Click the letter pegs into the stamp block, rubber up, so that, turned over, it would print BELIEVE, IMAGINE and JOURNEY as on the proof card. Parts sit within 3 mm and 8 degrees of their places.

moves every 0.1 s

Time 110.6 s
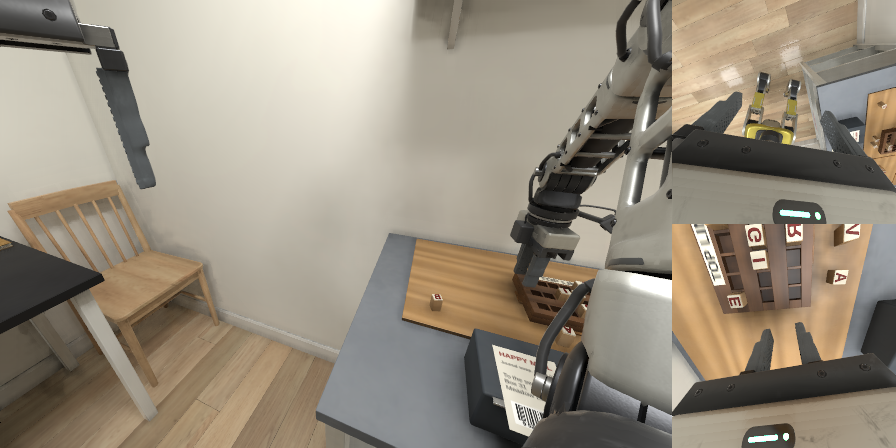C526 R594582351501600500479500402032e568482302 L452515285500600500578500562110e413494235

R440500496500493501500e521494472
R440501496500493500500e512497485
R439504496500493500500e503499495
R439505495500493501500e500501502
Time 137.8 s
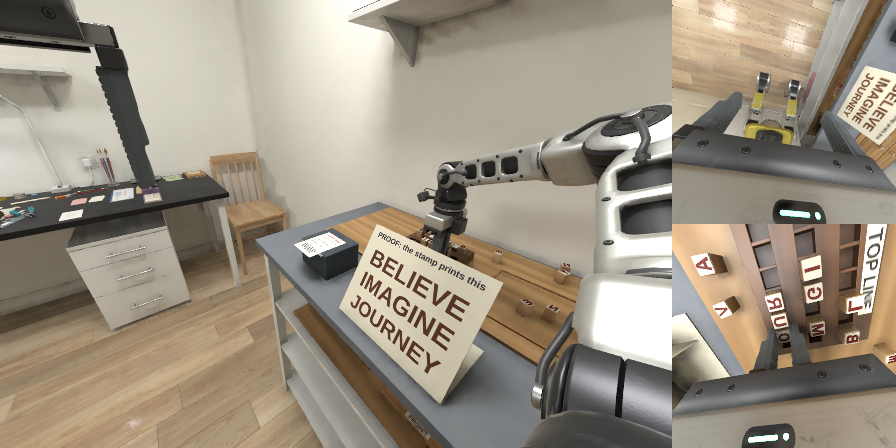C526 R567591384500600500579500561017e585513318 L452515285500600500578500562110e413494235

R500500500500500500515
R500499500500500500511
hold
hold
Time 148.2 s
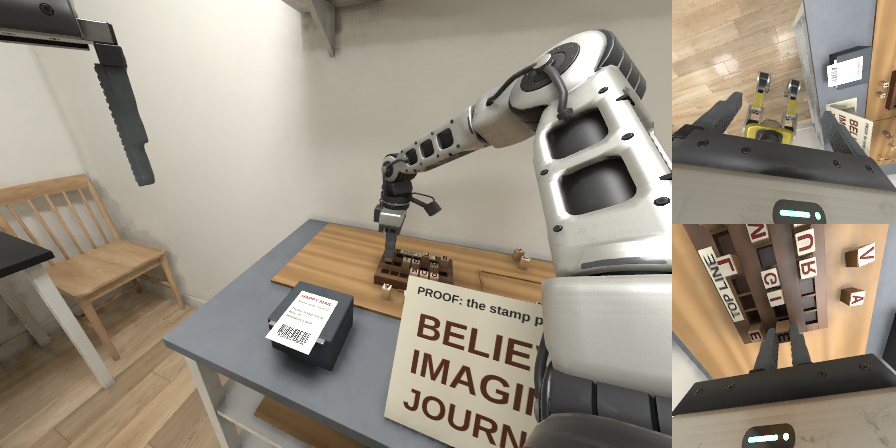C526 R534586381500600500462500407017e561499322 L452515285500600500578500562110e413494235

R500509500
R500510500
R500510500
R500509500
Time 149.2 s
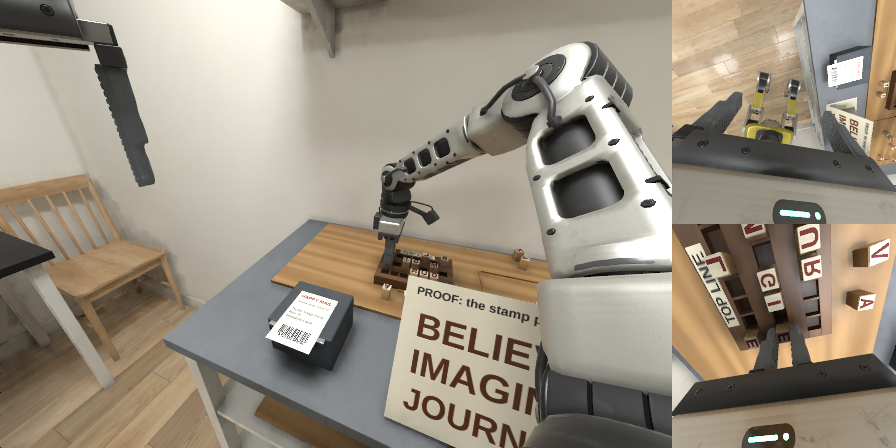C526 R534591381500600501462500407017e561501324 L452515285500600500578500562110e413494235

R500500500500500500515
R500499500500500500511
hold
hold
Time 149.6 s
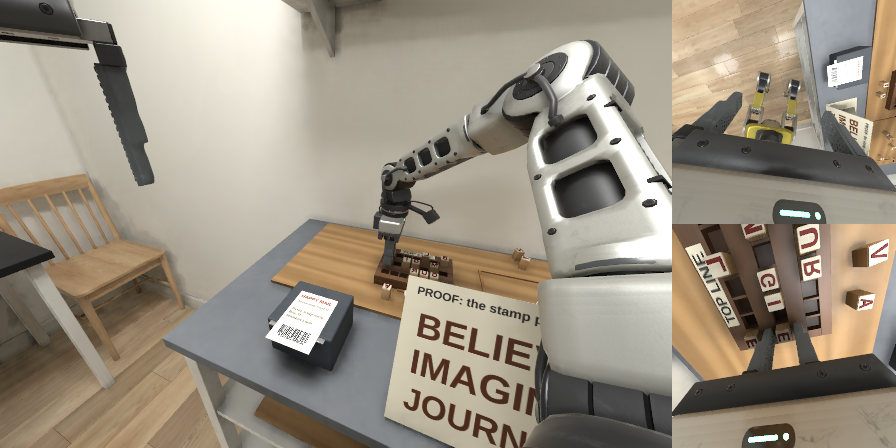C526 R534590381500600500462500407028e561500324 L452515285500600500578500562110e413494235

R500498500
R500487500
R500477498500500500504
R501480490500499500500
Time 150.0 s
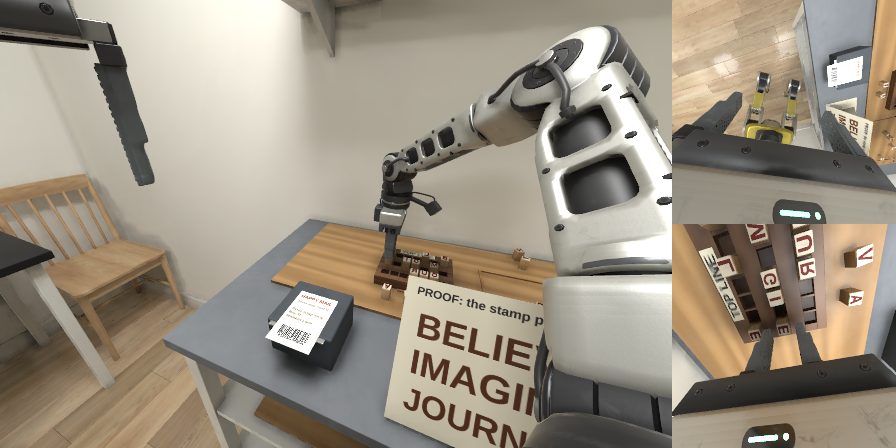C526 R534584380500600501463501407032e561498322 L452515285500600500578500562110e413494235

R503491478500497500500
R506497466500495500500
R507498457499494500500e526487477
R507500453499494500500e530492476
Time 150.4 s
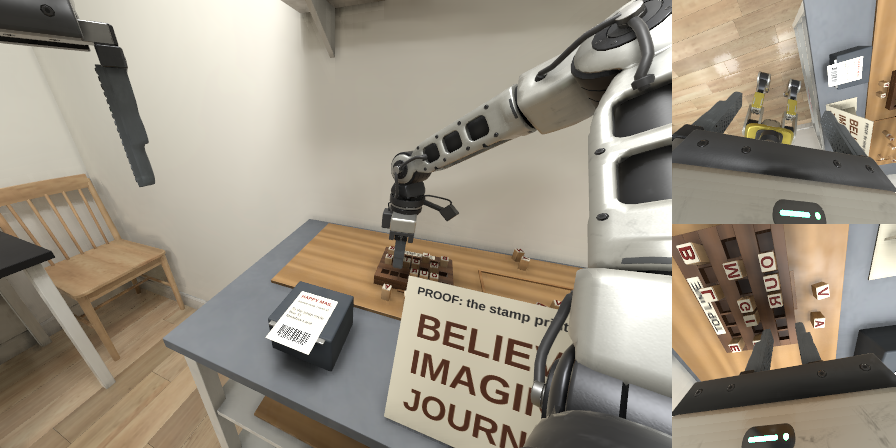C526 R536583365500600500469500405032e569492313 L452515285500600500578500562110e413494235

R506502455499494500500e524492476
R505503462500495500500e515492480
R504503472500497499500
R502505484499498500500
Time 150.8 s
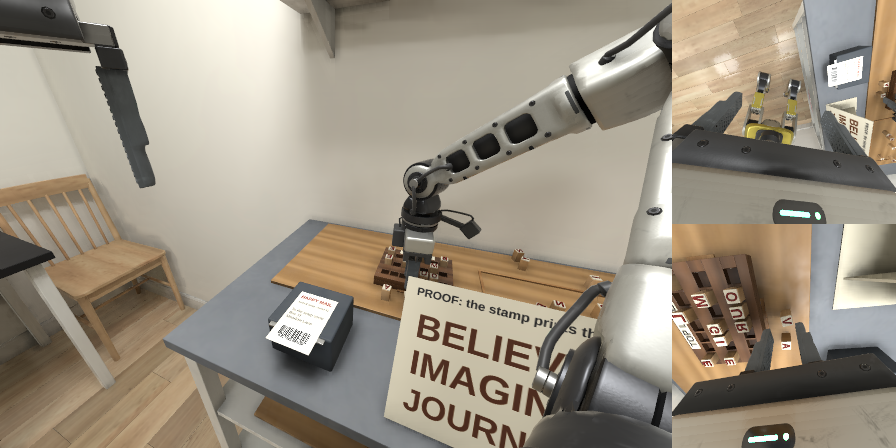C526 R538584350500600501475501403032e576489305 L452515285500600500578500562110e413494235

R501505495499499500500
R500504500
hold
R500500500
hold
R500501500
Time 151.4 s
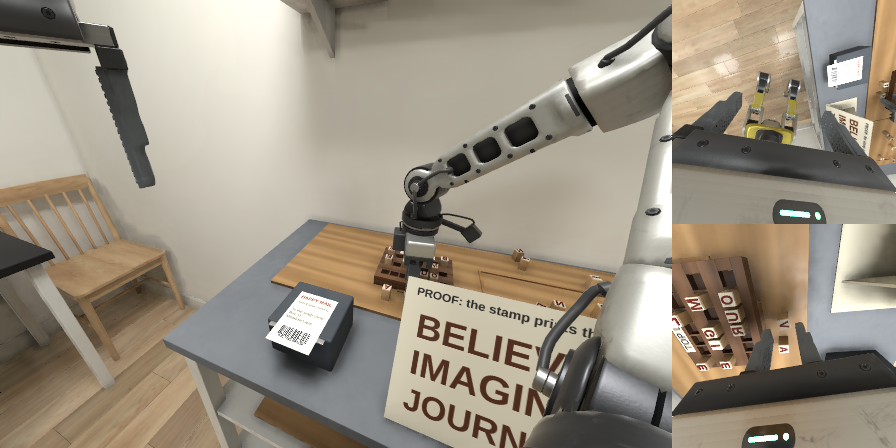C526 R538585350500600500476500403032e576489305 L452515285500600500578500562110e413494235

R500508500
R500516500
R500520500
R500518500
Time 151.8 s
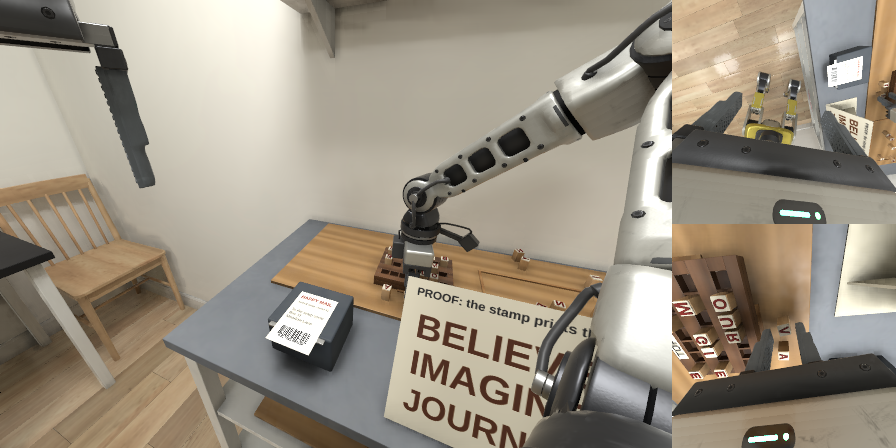C526 R538591350500600500476500403032e575490308 L452515285500600500578500562110e413494235

R500512500
R500506500500500500477
hold
hold
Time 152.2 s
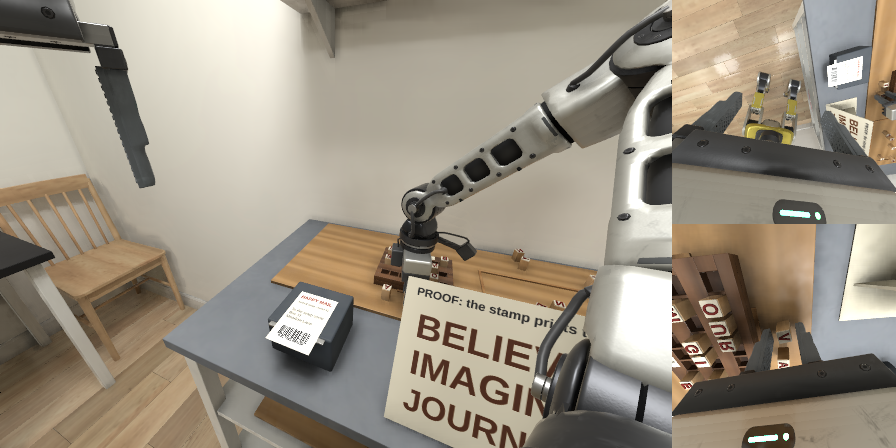C526 R538594350500600500476500403032e574492310 L452515285500600500578500562110e413494235

hold
hold
hold
R500497500
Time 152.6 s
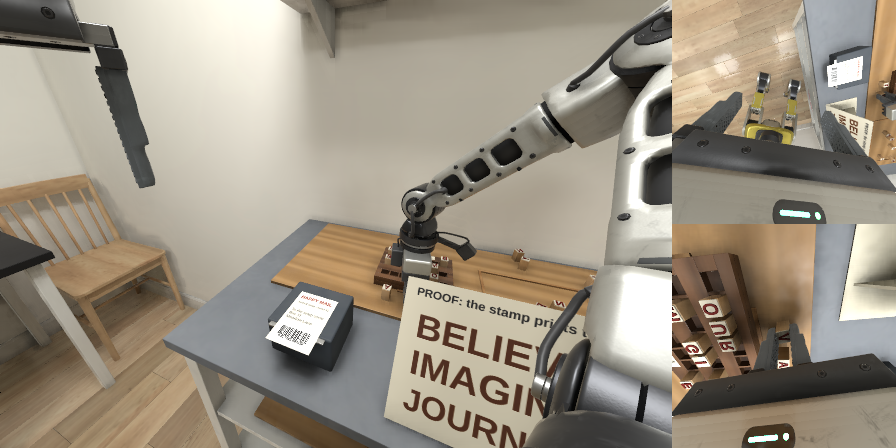C526 R538594350500600500476500403017e575492310 L452515285500600500578500562110e413494235

R500482500
R500467501500499500500
R501467504500492500500
R501478507500483500500
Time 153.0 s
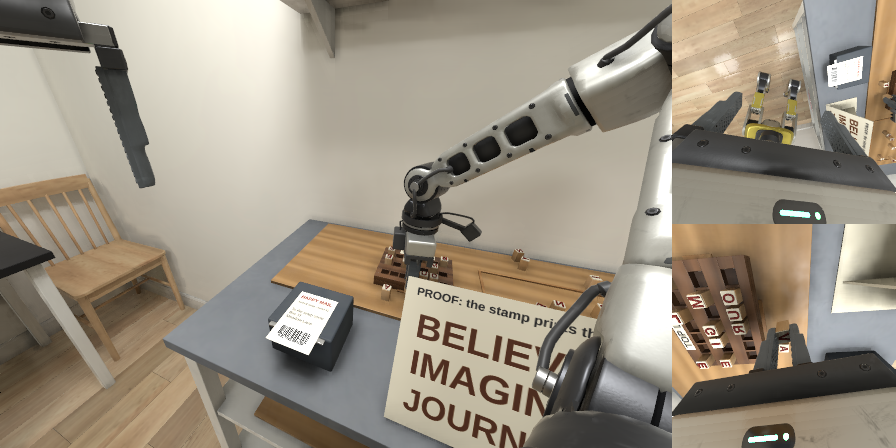C526 R539584350500600500480500402017e577489304 L452515285500600500578500562110e413494235

R501489512500474500500
R502495515500467500500
R502498516500464500500
R502499516500464500500
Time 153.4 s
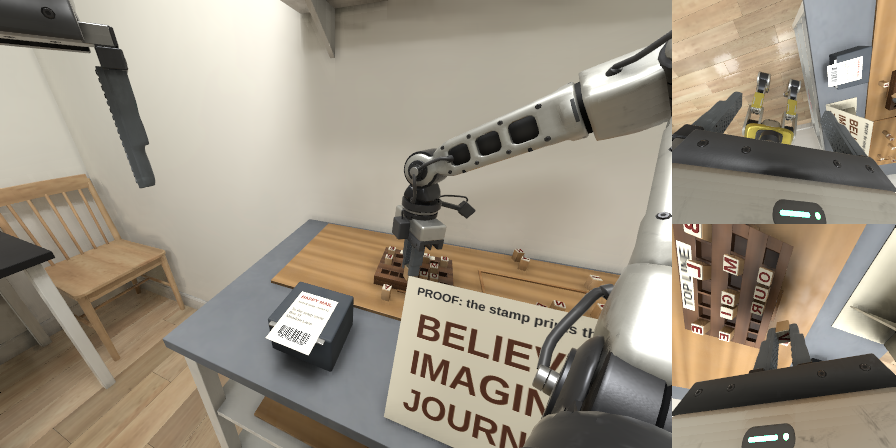C526 R539580356500600500525500403017e582494307 L452515285500600500578500562110e413494235

R502499517501464500500
R502499517501463500500
R502499516500463500500
R502499516500464500500
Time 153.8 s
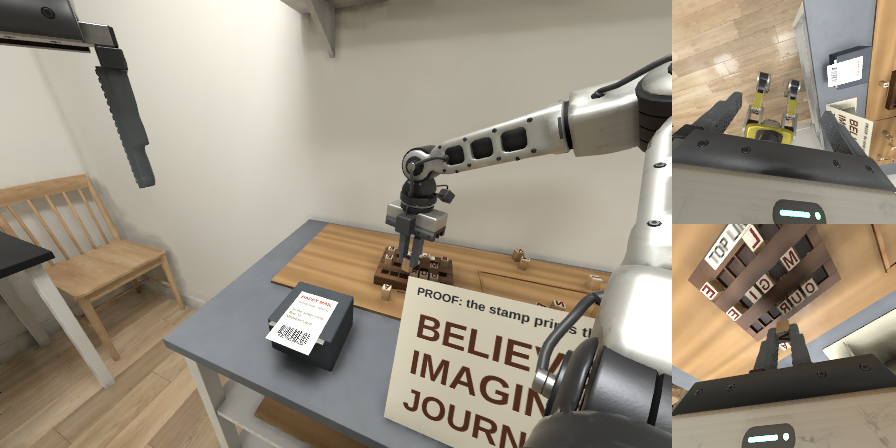C526 R540580363500600500572500430017e584501311 L452515285500600500578500562110e413494235

R502500517500464500500
R502500516500464500500
R502500516501464500500
R501500516501463500500
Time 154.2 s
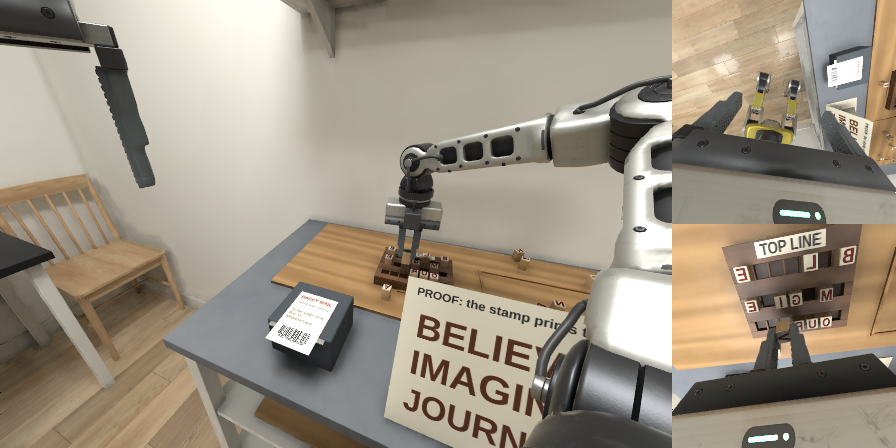C526 R541580370500600500597500476017e584507315 L452515285500600500578500562110e413494235

R502501516500463500500
R502501517500464500500
R502501517500464500500
R502500516501463500500
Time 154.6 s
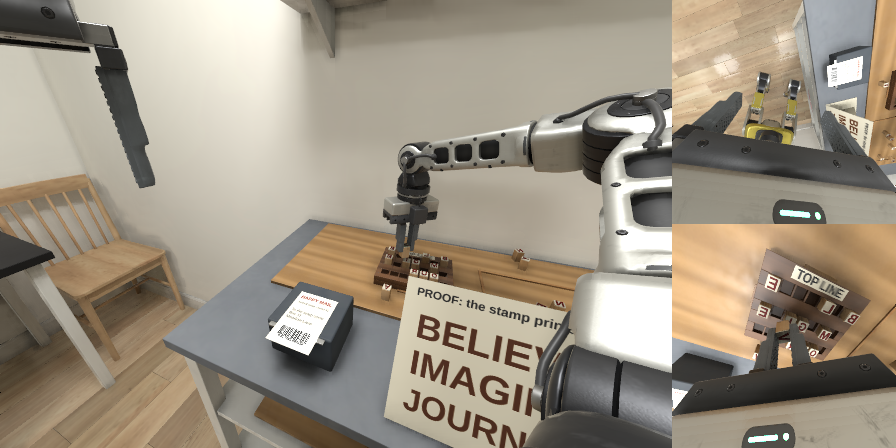C526 R542580377500600499595500530017e581510319 L452515285500600500578500562110e413494235

R502500516501463501500
R502500516500464500500
R502500516500464500500
R501500516500464500500
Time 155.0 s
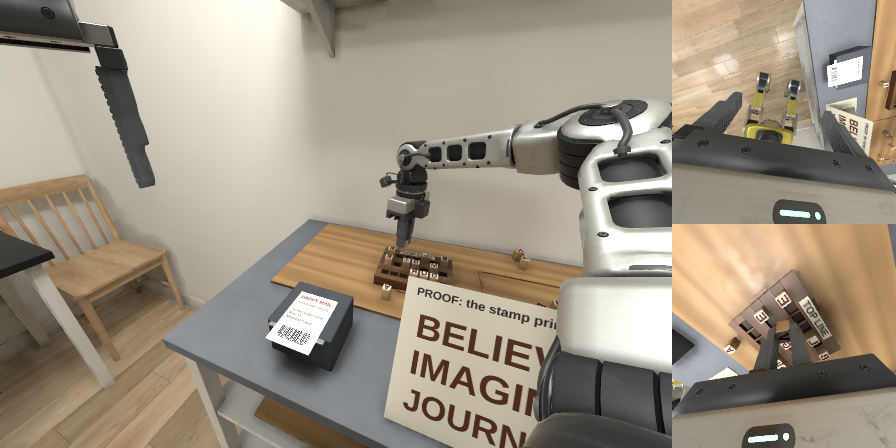C526 R543580384500600500567500575017e578512322 L452515285500600500578500562110e413494235

R501500514500470500500
R501500510500478500500
R501502505501488500500
R500504502
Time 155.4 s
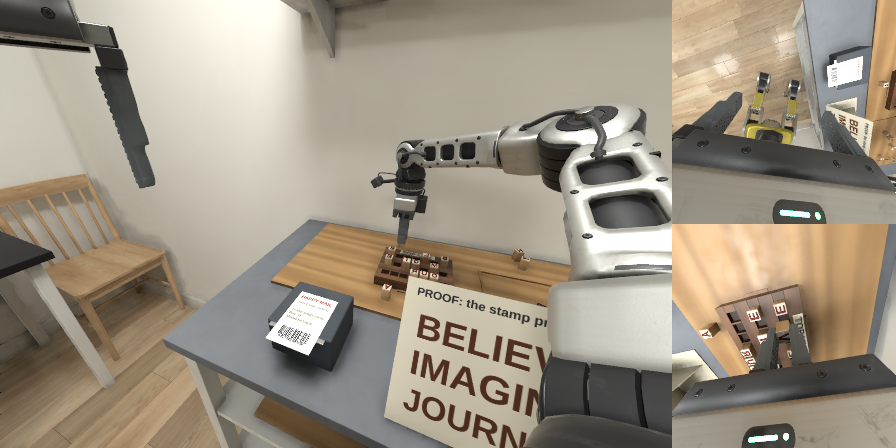C526 R543581388500600500538500592017e575514325 L452515285500600500578500562110e413494235

R500503500
hold
hold
hold
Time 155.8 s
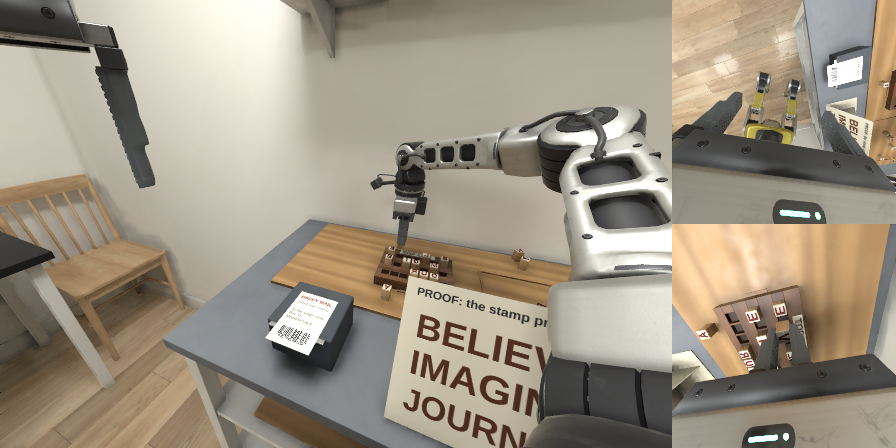C526 R543581388500600500538499593017e575514325 L452515285500600500578500562110e413494235

R500506500
R500511500
R500514499
R500512499
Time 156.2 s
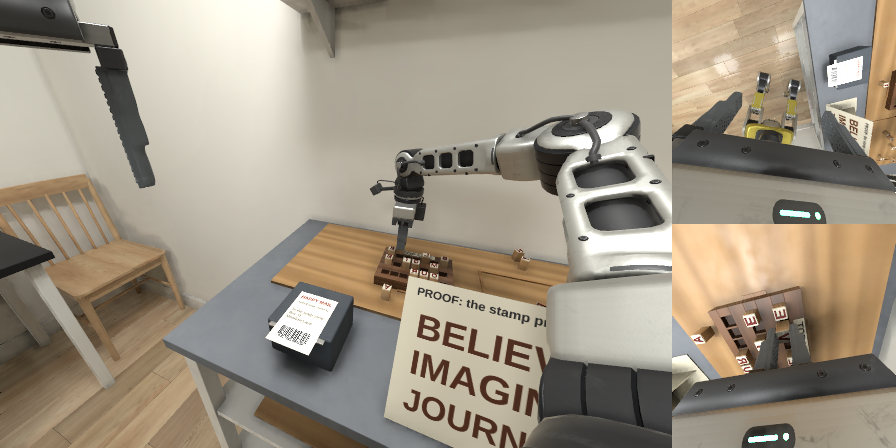C526 R543586388500600500538500593017e575515325 L452515285500600500578500562110e413494235

R500510500
R500509500
R500509500
R500510500
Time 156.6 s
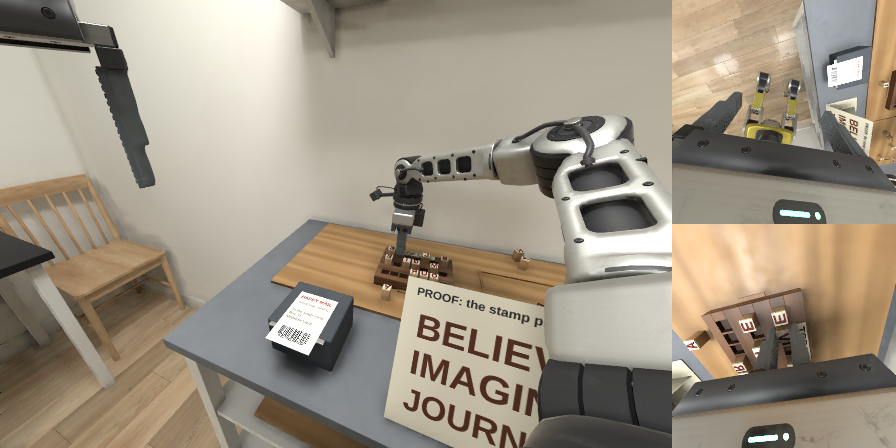C526 R543589388500600501538499592017e575516326 L452515285500600500578500562110e413494235

R501510500
R501509500
hold
hold
R500502500
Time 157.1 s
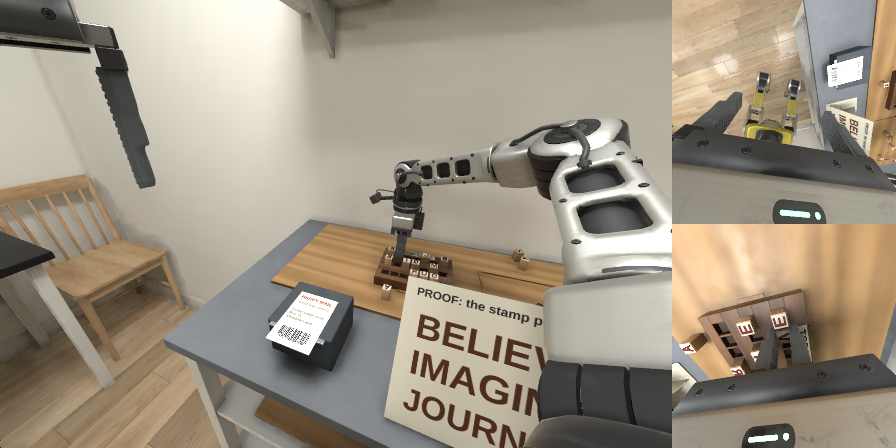C526 R543591389500600501538499592017e575517326 L452515285500600500578500562110e413494235

R500500500500500500514
R500499500500500500511
hold
hold
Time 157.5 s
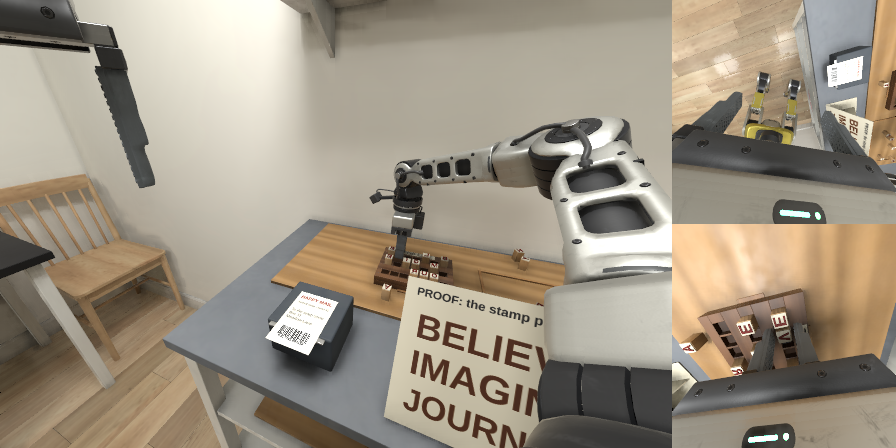C526 R543591388500600501538499592028e575517326 L452515285500600500578500562110e413494235

R500498500
R500487500
R499477498500500500504
R495480489500501500500e509495493
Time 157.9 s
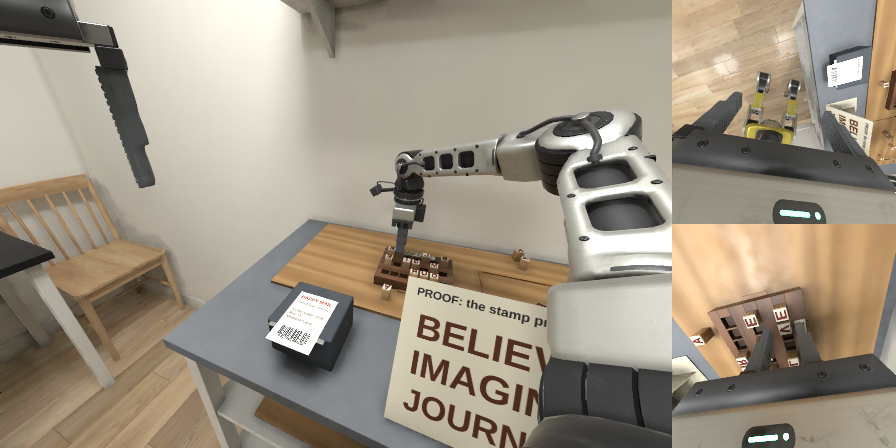C526 R543585388500600501538499592032e575515325 L452515285500600500578500562110e413494235

R490490477
R484496464500502500500
R479498454500503500500
R477500450499503500500
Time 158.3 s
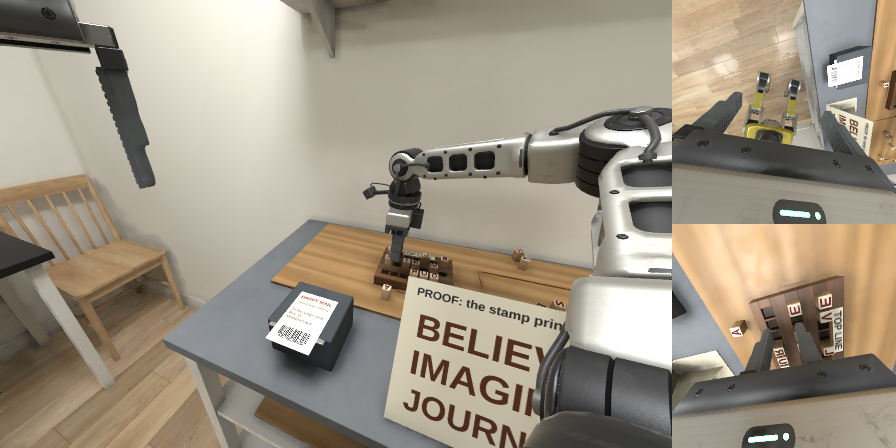C526 R535583371500600501541499591032e583514320 L452515285500600500578500562110e413494235

R478502452499502500500
R482504459499502500500
R486504469
R492505483499501500500
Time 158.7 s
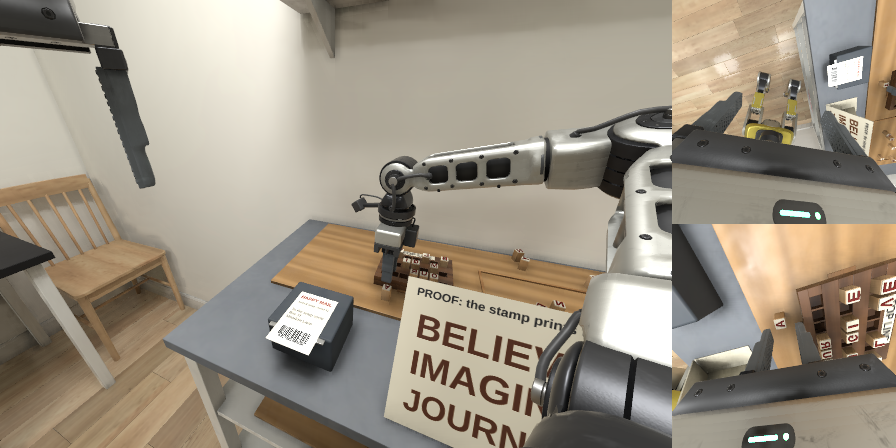C526 R528584356500600501543499590032e587514317 L452515285500600500578500562110e413494235

R497505495
R500504500
hold
hold
hold
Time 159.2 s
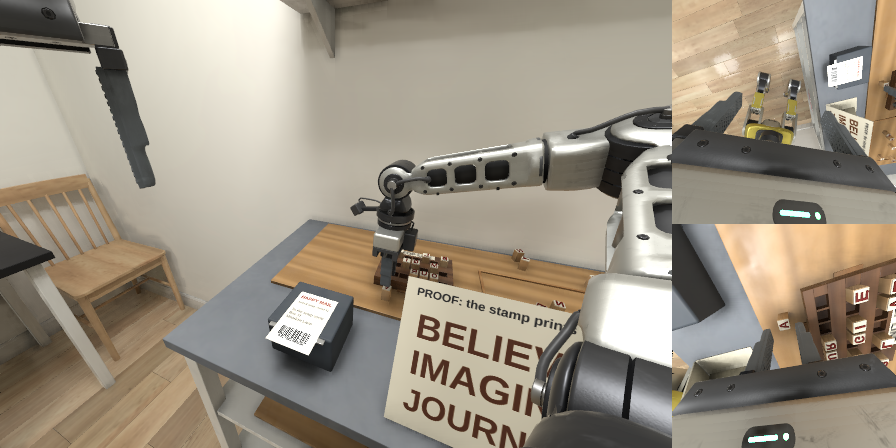C526 R528586355500600500544500590032e587514317 L452515285500600500578500562110e413494235

R500508500
R500516500e501508503
R501520500
R500519500
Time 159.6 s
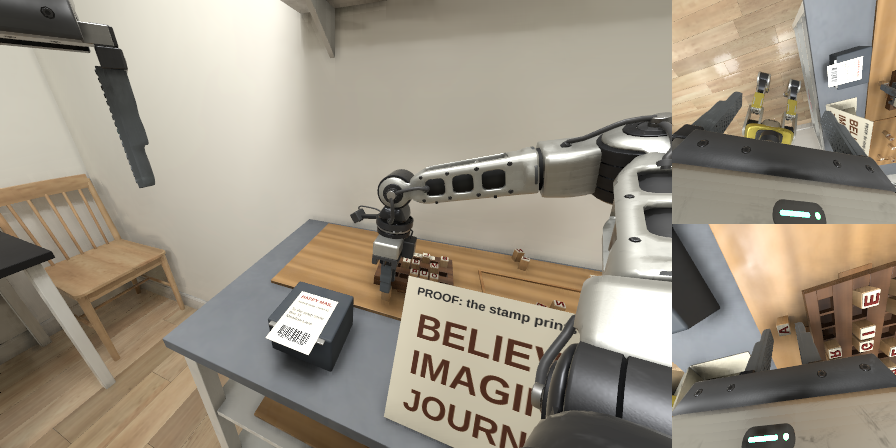C526 R528591355500600500544500590032e586516318 L452515285500600500578500562110e413494235

R500512500
R500506500500500500477
hold
hold
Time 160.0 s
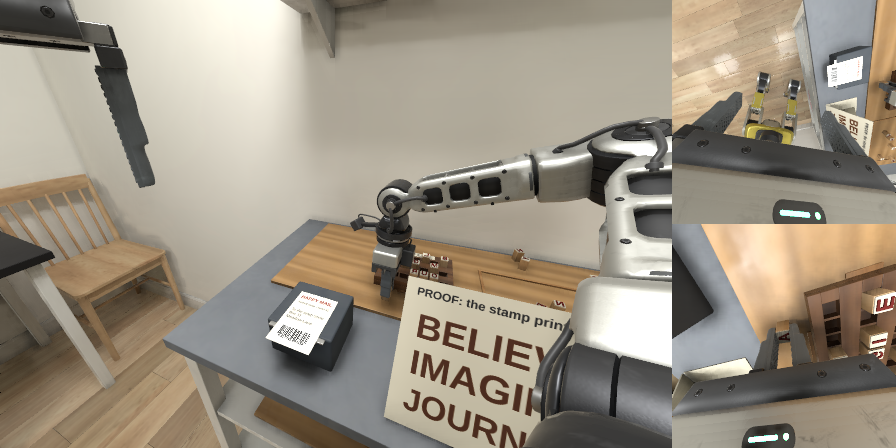C526 R528595355500600500544500590017e586517319 L452515285500600500578500562110e413494235

hold
R500497500
R500481500
R500466500500502500500
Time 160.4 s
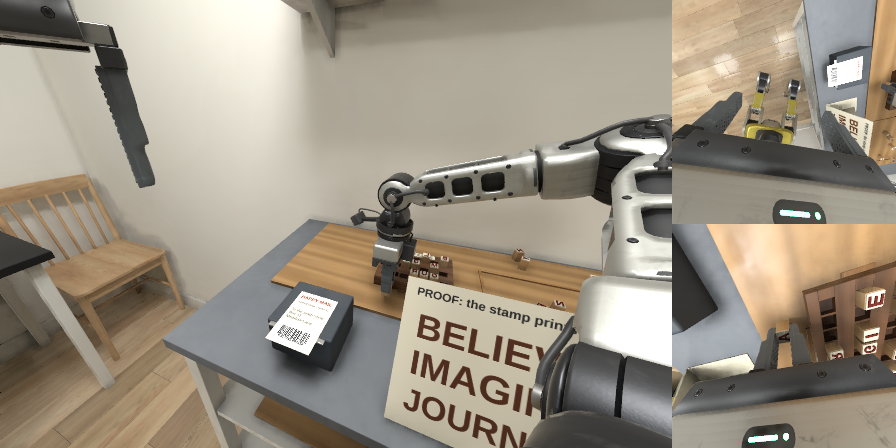C526 R528589355500600500544500590017e586516318 L452515285500600500578500562110e413494235

R502467502500509500500
R505478503500517500500
R509490505500526500500
R511496507500533500500
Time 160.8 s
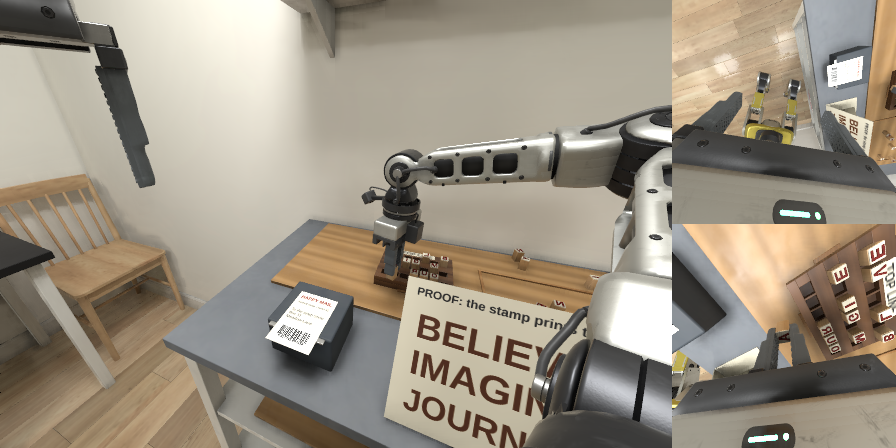C526 R531581357500600500569500573017e588514315 L452515285500600500578500562110e413494235

R511498508500537500500
R511499508500537499500
R511499507500537499500
R511499507500537500500
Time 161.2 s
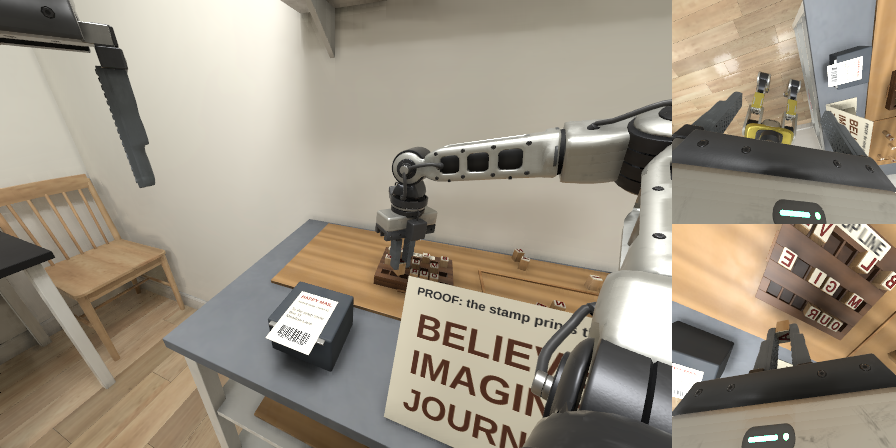C526 R535580360500600500597500526017e589512314 L452515285500600500578500562110e413494235

R511499507500537500500
R511499507500537500500
R511499507500537500500
R511500507500537500500
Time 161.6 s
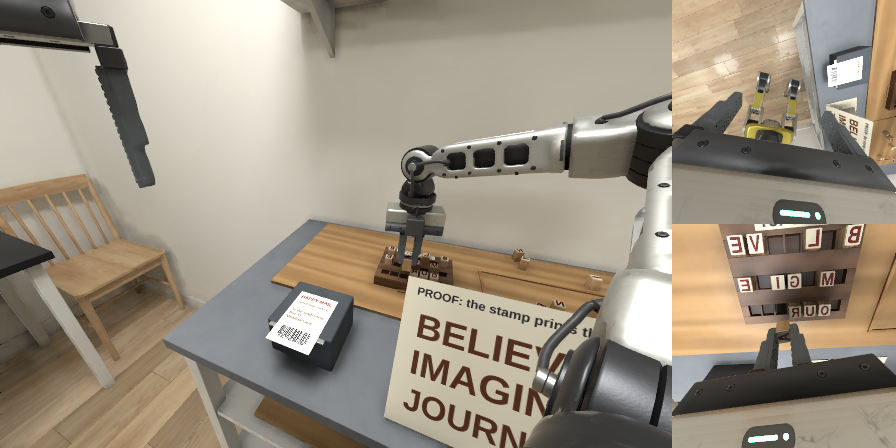C526 R540580363500600500596500471017e589510312 L452515285500600500578500562110e413494235

R511500507500537500500e500497498
R511500507500537500500
R511500508500537499500
R511501508500537499500
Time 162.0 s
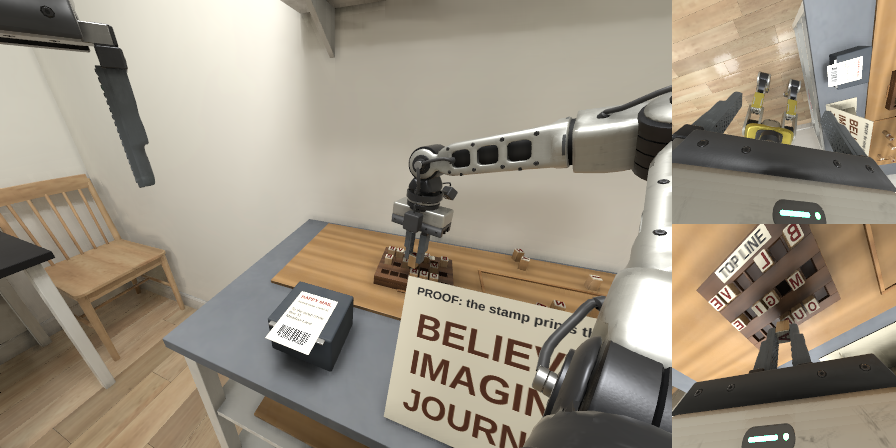C526 R545580366500600500566500425017e588508312 L452515285500600500578500562110e413494235

R511501507500537500500
R511501507500537500500
R511499507500537500500
R511500507500537500500
